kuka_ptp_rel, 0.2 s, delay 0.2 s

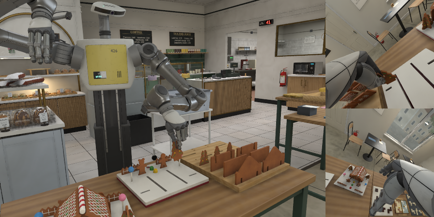R joints 87 70 -55 106 -104 87 -124, 603 -200 1323, 0 0 -100, 100 0 0, 104, tips 9 -10 133, 25 112 135, 7 113 135, -11 113 131. L joints 29 40 -49 115 7 -98 75, 598 253 962, 0 14 -99, -93 -36 -5, 0, tips 17 -41 134, 18 -58 136, 7 -48 68, -11 -46 61. Torso joints 861. Base. Camera 1492 -14 1298, -96 22 -19, 23 97 -4

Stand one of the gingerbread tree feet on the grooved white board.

R: PTP_REL {A1 -0.10, A2 0.02, A3 -0.03, A4 0.13, A5 -0.09, A6 -0.08, A7 0.10}
L: PTP_REL {A1 3.88, A2 -6.35, A3 -3.16, A4 -8.19, A5 -1.29, A6 0.79, A7 1.62}
L: GRIP(0.3)
SET_torso({t1 1.3})
